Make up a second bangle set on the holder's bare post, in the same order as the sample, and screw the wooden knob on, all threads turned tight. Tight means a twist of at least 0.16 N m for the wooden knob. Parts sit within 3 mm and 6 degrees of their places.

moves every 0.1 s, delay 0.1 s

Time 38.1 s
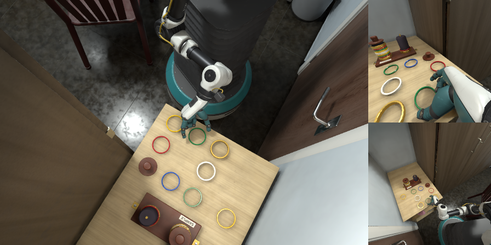C575 R514761310519573434404500473055t515499625i515594626m506543574r490540566l479539559e490750413

hold
R502505500t500504500i500496500
R502512501
R502514501t500501500i500499500
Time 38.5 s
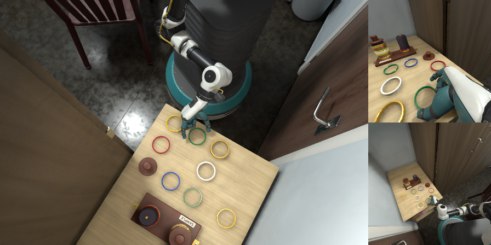C575 R514762309519573434404500473052t515501625i515592626m506543574r490540566l479539559e490750413

R501510501t500505500i500495500m500500498r500500499l500500499
R500504500t500501500i500498500m500500501r499500500l500499500
R500501501t500505500i500495500m500500498r500500498l500500498
Rt500499500i500502500m500500501r500500501l500500501
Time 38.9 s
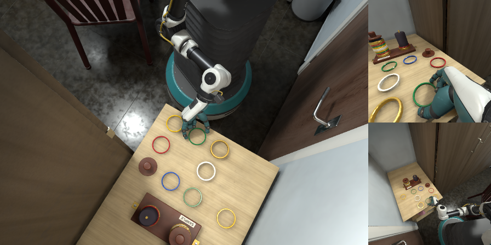C575 R514766309519573434404500473047t515504625i515588626m506543573r490540565l479539559e490750415

Rt499498500i500503500m500500501
Ri500504500l500500501
Rt499509500i500495500
Rt499501500i500498500
Rt499504500i500495500m500500497r500500498l500500498
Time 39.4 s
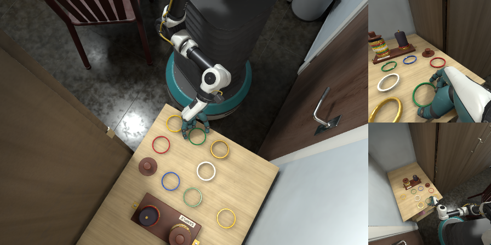C575 R514766310519573434404500473044t516507625i515588626m506543574r490540566l479539560e490750415

Rt499503500i500495500r500500497l501500497
Rm500500497
Rt499504500i500495500m500500497r500500497l501501497
R501497500m500500497r500500497
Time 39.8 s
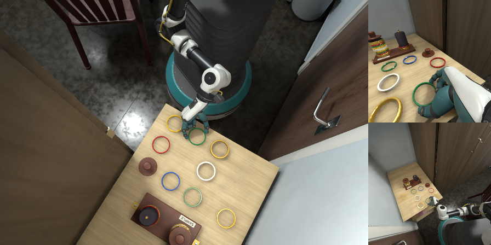C575 R514766310519573434404500473042t516507625i516585626m506543571r490540563l479539557e490750415

R501494500t500505500m500500497
R499486497m500500497r500501498l500501498
R496477492500501500500m500501498
R490471481500502500500
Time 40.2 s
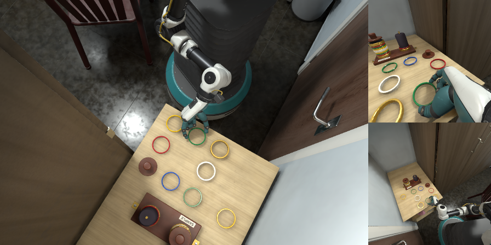C575 R514763309519573434404500473041t515508625i515585626m506544567r490541560l479540554e490750414

R483471468500503500500
R477473458500504500500
R474475455500504500500
R474475455500504501500
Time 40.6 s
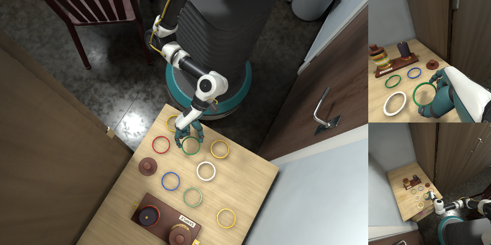C575 R507753296516573433403501477042t516508625i515585626m506544566r491541560l479541554e481746398

R475474456500504501500
R475474456500504500500
R474474455500505500500
R474475455500504500500
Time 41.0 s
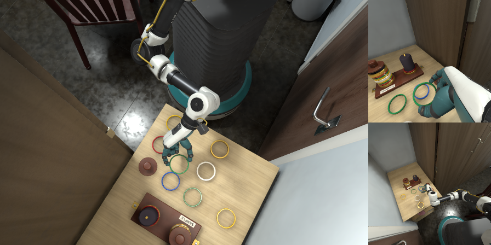C575 R496744279513573433402501482042t516508625i515585626m506544566r491541560l479541554e471734380

R475475456499504500500
R474476455499504501500
R474479455500504501500
R473484454500504501500
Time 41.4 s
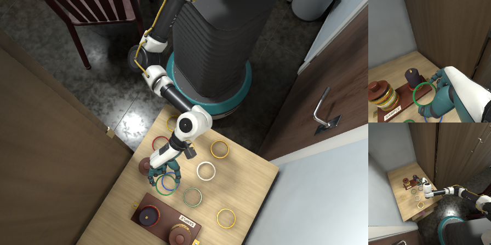C575 R486736261509573432401500487042t516508625i515585626m506544566r491541560l479541554e470726367

R473488453500504500500
R475496456499504500500
R479502462499503500500
R485509474499502501500
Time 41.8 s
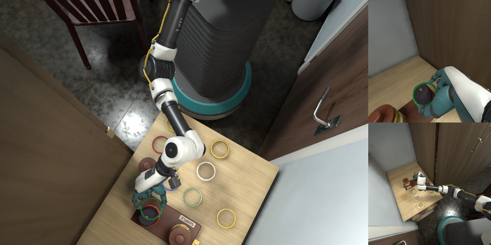C575 R475732243506573432400501493042t516508625i515585626m506544566r491541560l479541554e480721355

R493511487
R499510497
R501505501
hold
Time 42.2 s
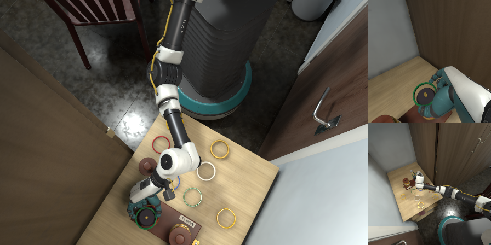C575 R472736238504573431400500494042t516508625i515585626m506544566r491541560l479541554e487720351

hold
hold
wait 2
R500497503
hold
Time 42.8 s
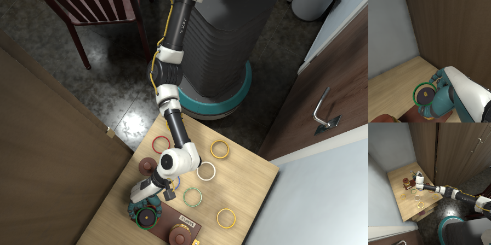C575 R472737238504573431400500494042t516508625i515585626m506544566r491541560l479541554e487720351

hold
hold
R500500502
R501502502
R501507503
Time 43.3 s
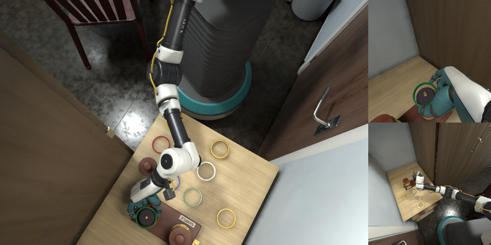C575 R472737238504573431400500494042t516508625i515585626m506544566r491541560l479541554e487720351

R501511502
R500519502
R500525501
R500531502
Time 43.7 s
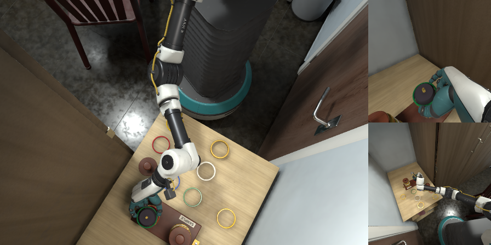C575 R472743238504573431400500494042t516508625i515585626m506544566r491541560l479541554e487722352

R501532502
R501526502
R501518502
R500507502
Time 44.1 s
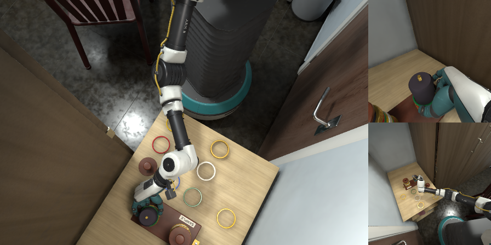C575 R472755238504573431400500494042t516508625i515585626m506544566r491541560l479541554e490724354

R500501502
hold
hold
Rt500502500i500498500
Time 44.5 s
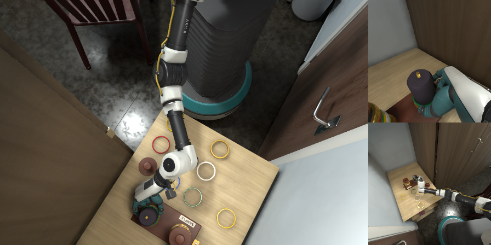C575 R472757238504573431400500494042t516508625i515585626m506544566r491541560l479541554e491725354

Rt499500500i500499500
Rt500498500i500502500
Rt500496500i500504500
Rt500492500i500509500m500500502r500500502l500499501
Rm500499505r500499503l500500503
Rm500500505r500498503
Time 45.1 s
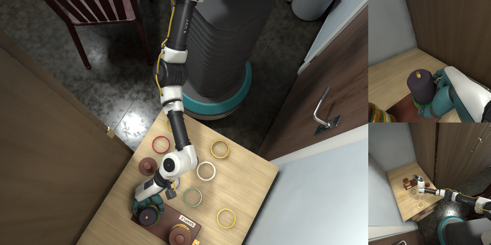C575 R472757238504573431400500494049t515504625i515590626m506544567r491541560l479541554e491725354

Rm500500505r500499503l500500503
R500496506m500500503
R499492516r500500502
R501490530m500500501l500500501
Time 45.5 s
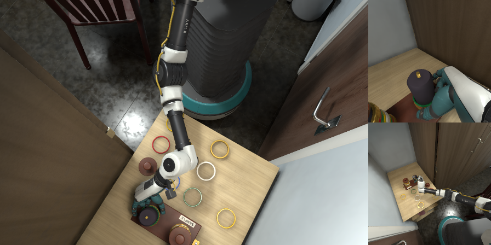C575 R472756239504573431400500494055t515499625i515595626m506544573r491540564l479540557e491725354

R505491543r499500502
R511495553l500499501
R515498559r500501501
R517500561501500500500
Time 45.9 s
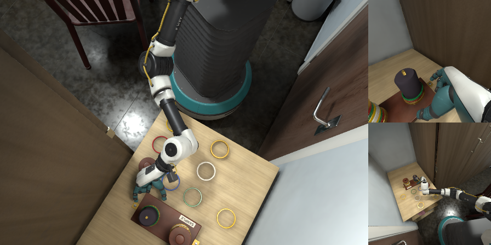C575 R474754253504572431400500494055t515499625i515595626m506544574r490540566l478540558e477728365

R517501560l501500501
R517502561
R517502561
R517502561
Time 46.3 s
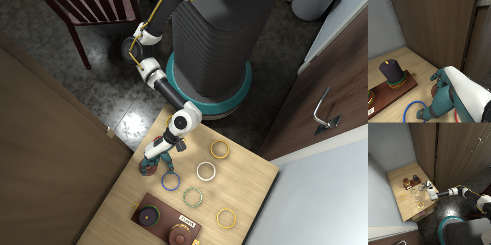C575 R480755275504573431400500494055t515499625i515595626m506544574r490540566l479539560e463728378

R518502561
R518502560
R518502560
R517503558
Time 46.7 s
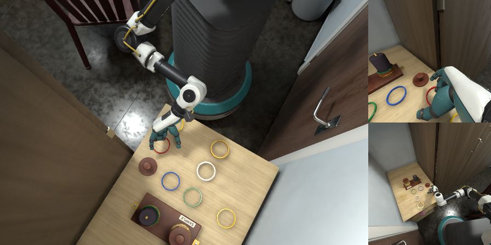C575 R486756298504573432400500494055t515499625i515595626m506544574r490540566l479539560e457729392

R516504554
R513506544
R510510530501500500500
R506511515
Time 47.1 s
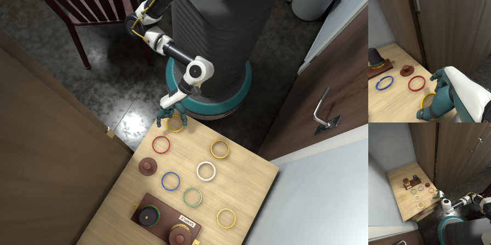C575 R492757317504573432400500494055t515499625i515595626m506544574r490540566l479539560e465738412

hold
hold
R501499500
hold
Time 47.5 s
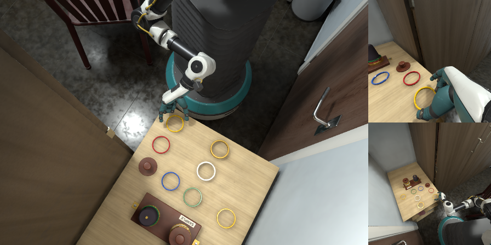C575 R493760323504573432400500494055t515499625i515595626m506544574r490540566l479539560e468741418

hold
hold
R502499500
R503500499
hold
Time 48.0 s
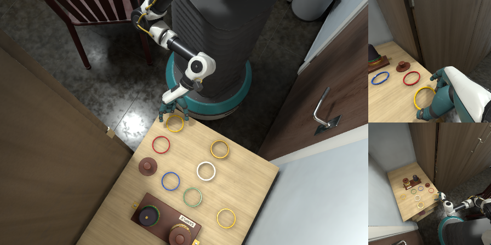C575 R493761323504573432400500494055t515499625i515595626m506544574r490540566l479539560e468741418

hold
hold
R500506500t500503500i500496500
R500513500499500500500
R500515500
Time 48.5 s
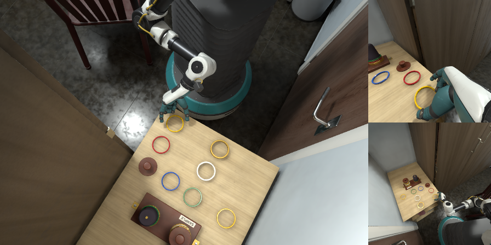C575 R494761322504573432400500494054t515500625i515594626m506544574r490540566l479539560e469741418

R501510500t500499500
R502504500t500504500i500495500m500500498r500500498l500500498
Rt500499500i500499500m500499500r499500500l500499500
Rt499505500i500495500m500500499r500500498l500500499
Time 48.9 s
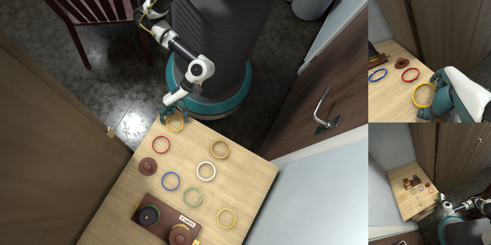C575 R493766322504573432400500494051t516501625i515590626m506544574r490540566l479539559e470742420

R501500500t499505500i500495500m500500497r500500497l500500498
Rm500500497
Rt499505500i500495500m500500497r500500497l500500497
Rt499505500i500495500m500500497r500500497
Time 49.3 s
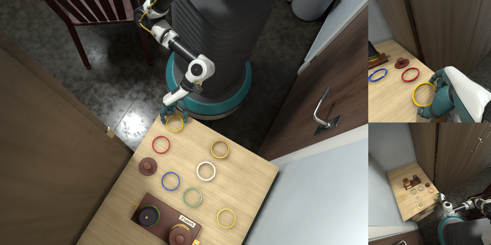C575 R493766322504573431400500494044t516506625i516586626m506544570r490540562l479539556e471742420

Rm500500497l500501498
Rt499505500i500495500m500500497r500501498l500501498
R501497500
R501493500
R500485496
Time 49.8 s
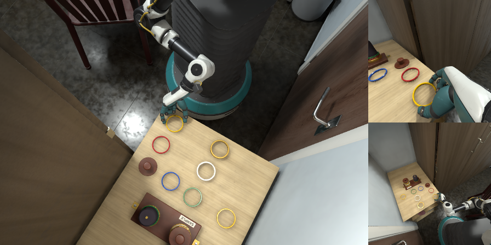C575 R493766323504573432400500494043t516507625i516585626m506544567r490541560l478540554e470742420

R499477490
R496472477
R492472462
R489473450
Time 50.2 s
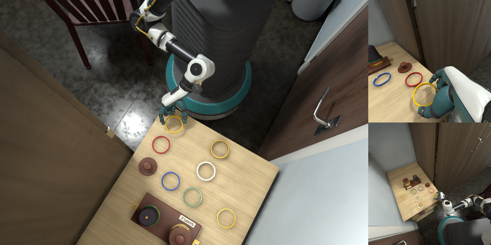C575 R492759319505573432400500494043t515507625i516585626m506544566r490541559l478540554e466739413

R488474446
R488475447
R488474447
R488474448t501505500
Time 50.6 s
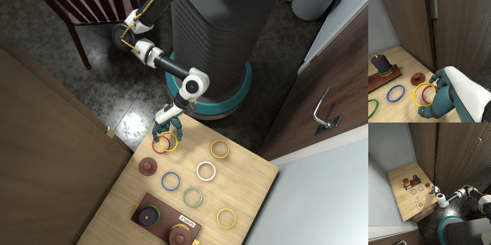C575 R487750299504573432400500494043t515507625i516585626m506544566r490541559l478540554e454725388

R488474447
R488475447
R487476447
R487477447500500500500
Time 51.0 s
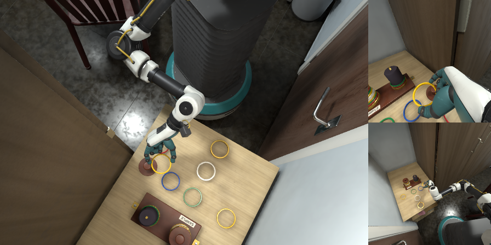C575 R482741278504573432400500494042t516507625i516585626m506544566r490541559l478540554e455716373

R487480446
R488484445
R487489443
R489496447t501505500i500494500
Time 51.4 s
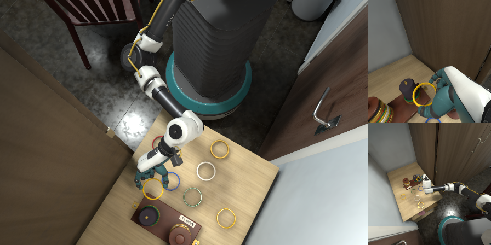C575 R476733257505573432400501494042t516507625i516585626m506544566r490541559l478540554e468720363

R491504456
R495509469
R498512484
R501510496
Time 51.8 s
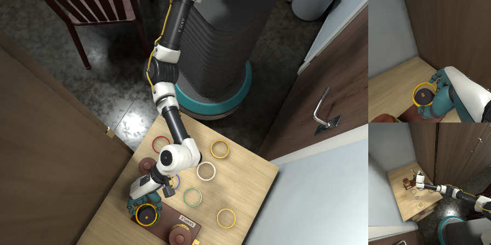C575 R472733240505574432400501494042t516507625i515584626m506544566r490541559l478540554e485719351

R501506501
R501501502
hold
hold
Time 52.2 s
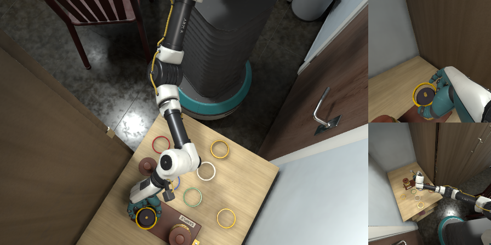C575 R471737238504573432400500494042t516507625i515584626m506544566r490541559l478540554e487720351

hold
hold
R500497503
hold
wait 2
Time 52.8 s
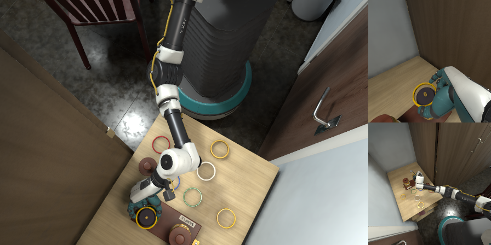C575 R472737238504573432400500494042t516507625i515584626m506544566r490541559l478540554e487720351

R500500502
R501502502
R501506502
R501510502
R500517502
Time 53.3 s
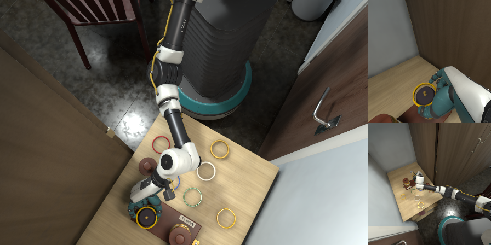C575 R472738238504573432400500494042t516507625i515584626m506544566r490541559l478540554e487720351

R500523502
R500528502t499505500i500495500
R500528502
R500523502
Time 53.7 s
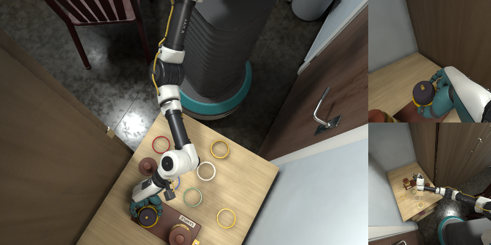C575 R472747238504573432400500494042t516507625i515584626m506544566r490541559l478540554e489723353

R500515502
R501507502
hold
hold
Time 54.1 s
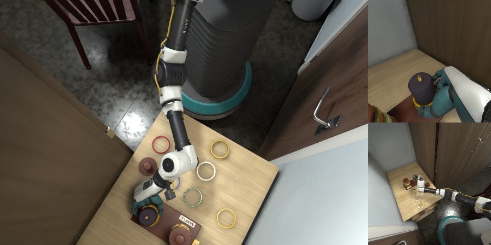C575 R472755238504573432400500494042t515507625i515584626m506544566r490541559l478540554e491724353

hold
Rt500503500i500497500
Rt501500500i500500501
Rt500498500i500502500
Rt500496500i500504500
Rt499490500i500511499m500500502r500500502l500500501
Rt499493500m500500505r500499504l500499504
Ri500506500m500500506r500499505
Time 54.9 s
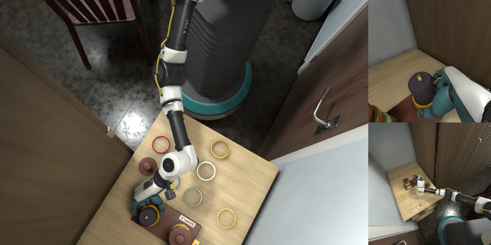C575 R472755238504573432400500494054t515499625i515593626m506544567r490541560l478540554e491724353

Rm500500505l501499504
R500496506m500500503
R501493514r500500502
R507491523500499500500m500500501l500500501
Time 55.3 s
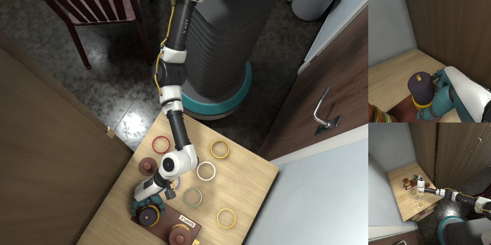C575 R472754239504573432400500494057t515498625i515596626m506543573r490540565l479539559e490724354

R518492530500498500500
R530495533500497500500
R540499533499497500500
R545502531499496500500
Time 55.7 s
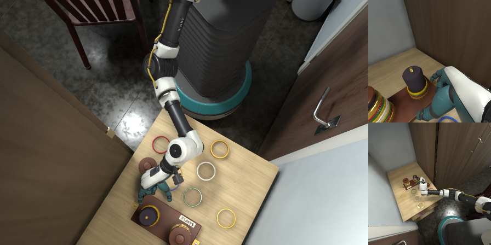C575 R479752250506573432400500491057t515498625i515596626m506543574r490540566l479539560e483729361

R546504530499496500500
R546504530499496500500
R546503530499496500500
R546503530499496500500
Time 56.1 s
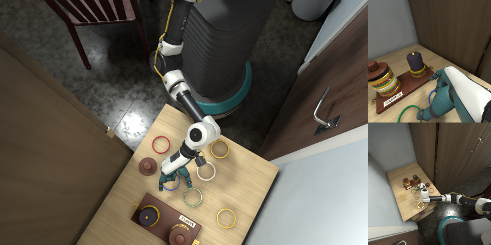C575 R497754261509572431401500487057t515498625i515596626m506543574r490540566l479539560e487737369

R546503529499496500500
R544504528499496499500
R540505526499496499500
R532507522
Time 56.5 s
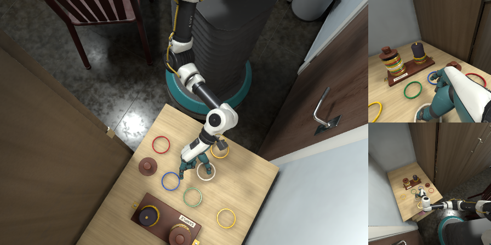C575 R514756272513571431402500482057t515498625i515596626m506543574r490540566l479539560e498744378

R522511515500498500500
R512509507
R504505503
hold
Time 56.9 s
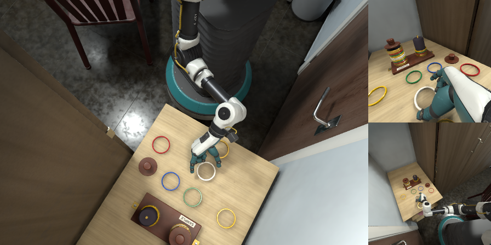C575 R522760277515571431402500479057t515498625i515596626m506543574r490540566l479539560e506748384

hold
hold
R501506501t500503500i500496500
R501513501499501500500
R501516501t500503500
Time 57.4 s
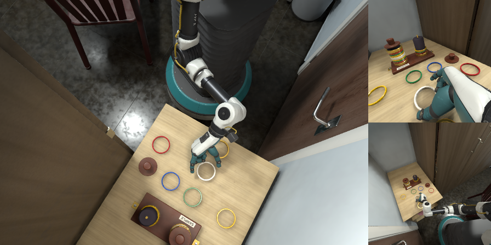C575 R522761277515571431402500479056t515498625i515595626m506543574r490540566l479539560e506748384

R500510501t500503500i500498500m500500499r500500499l500500499
R500505501t500501500i500500499m500500501r499500500l501500500
Rt500502500i500497500m500500499r500500499l500500499
Rt500498500i500501500m500500501r500500501l500500501
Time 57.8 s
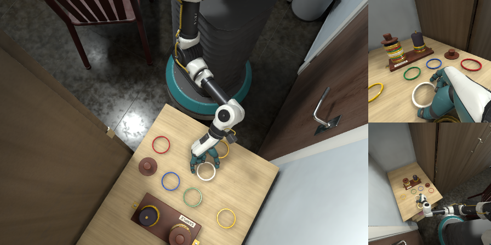C575 R522766276514570430402500480050t515502625i515591626m506543574r490540566l479539559e506749386

Rt500499499i500501500
hold
Rt500510500i500489500
Rt500502500i500498500r500500499
Rt500507500i500494500m500500498r500500498l500500498
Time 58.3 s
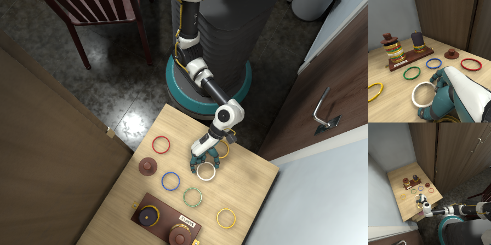C575 R522766276514571431402500480045t515505624i515587626m506543575r490540567l479539560e506749386

Rt500502500i500498500m500500499r500500499l500500499
Rt500506500i500493500m500500497r500501498l500500498
Rm500500497r500500497l501500497
Rt501506500i501494500m500500497
Rt501507500m500500497r500500497l501501497
R501496501m500500497
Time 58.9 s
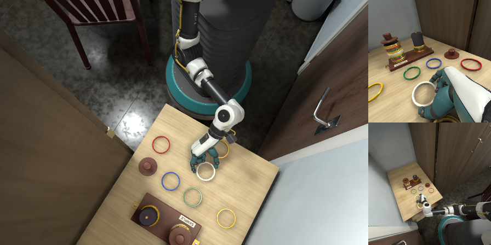C575 R522766276514571431402500480043t515506624i515586625m506543571r490540563l479539556e506749386

R501492501m500500497r500501498
R498484499t500506500i500494500r500501498l500501499
R492475495
R483468488500501500500
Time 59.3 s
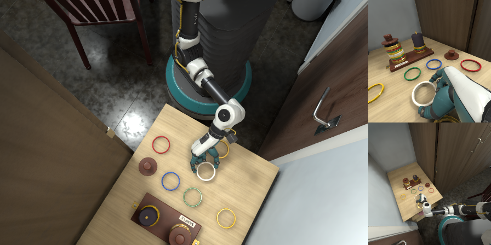C575 R522764276514571431402500480043t515507624i515586625m506544567r490541560l479540554e506748385

R471466479500502501500
R463466472500503501500
R459467469500504500500
R459467469500504500500
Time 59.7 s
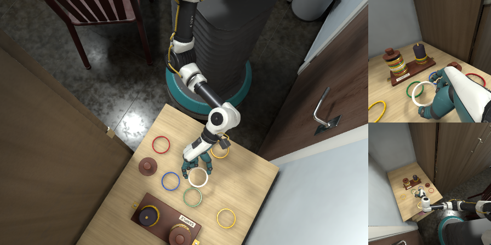C575 R512752269512571430402499482043t515507624i515586625m506544567r490541559l479541554e498743376

R459466469500504500500
R459467469500504500500
R458468469500504500500
R457472468500503500500
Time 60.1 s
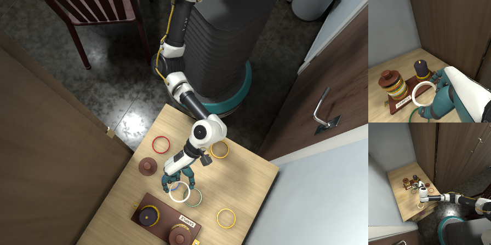C575 R496740256509571430401500487043t515507624i515586625m506544567r490541559l479541554e488733364

R456477467500503500500
R457485468500503500500
R463497474500503501500
R474506481
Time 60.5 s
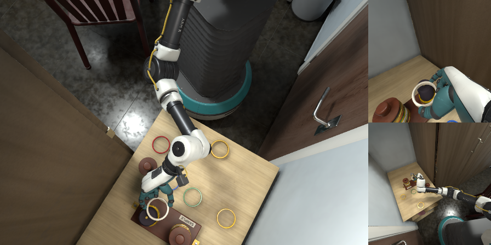C575 R479732243506571430400500491043t515507624i515586625m506544567r490541559l479541554e484722355

R486511491
R496509498
R500505501
hold
